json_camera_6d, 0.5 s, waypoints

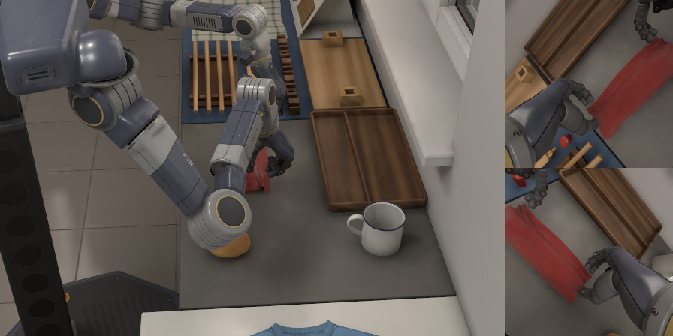R 19 3 1743, -40 73 56, 87 9 49, 36, tips 15 22 124, 24 72 125, 7 73 125, -10 40 66, -21 39 59. L 11 -133 1909, -40 72 56, -90 -43 -9, 37, tips 15 -21 125, 24 -73 126, 6 -73 126, -10 -40 66, -21 -39 60. Base. Camera 1155, 0 -78 -63
{"right": {"position": [0.019, 0.003, 1.743], "rotation": [-0.305, -0.677, 0.670, 0.866, 0.095, 0.490], "gripper": 0.036, "thumb": [0.015, 0.022, 0.124], "index": [0.024, 0.072, 0.125], "middle": [0.007, 0.073, 0.125], "ring": [-0.010, 0.040, 0.066], "little": [-0.021, 0.039, 0.059]}, "left": {"position": [0.011, -0.133, 1.909], "rotation": [-0.179, 0.538, -0.824, -0.897, -0.433, -0.088], "gripper": 0.037, "thumb": [0.015, -0.021, 0.125], "index": [0.024, -0.073, 0.126], "middle": [0.006, -0.073, 0.126], "ring": [-0.010, -0.040, 0.066], "little": [-0.021, -0.039, 0.060]}, "base": [0.000, 0.000, 0.000]}

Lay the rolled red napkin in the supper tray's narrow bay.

{"right": {"position": [-0.020, 0.008, 1.737], "rotation": [-0.319, -0.596, 0.737, 0.948, -0.198, 0.250], "gripper": 0.076, "thumb": [0.015, 0.001, 0.124], "index": [0.024, 0.092, 0.125], "middle": [0.007, 0.092, 0.125], "ring": [-0.010, 0.040, 0.066], "little": [-0.021, 0.039, 0.059]}, "left": {"position": [-0.034, -0.133, 1.908], "rotation": [-0.197, 0.618, -0.761, -0.980, -0.129, 0.149], "gripper": 0.076, "thumb": [0.015, -0.001, 0.125], "index": [0.024, -0.093, 0.126], "middle": [0.006, -0.093, 0.126], "ring": [-0.010, -0.040, 0.066], "little": [-0.021, -0.039, 0.059]}, "base": [0.000, 0.000, 0.000]}
